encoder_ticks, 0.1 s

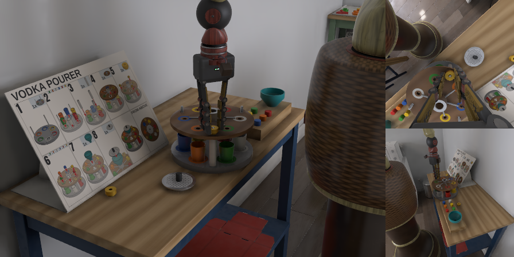R joints -16 15 47 107 1 12 63, 416 114 958, -1 0 -100, 73 68 -1, 26. Torso joints 414. Camera 37 1176 1448, 35 -84 -41, -93 -38 -1
1863,2215,2579,3261,2054,2186,2765,26,414

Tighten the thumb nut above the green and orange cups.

1859,2217,2578,3260,2035,2187,3146,22,414
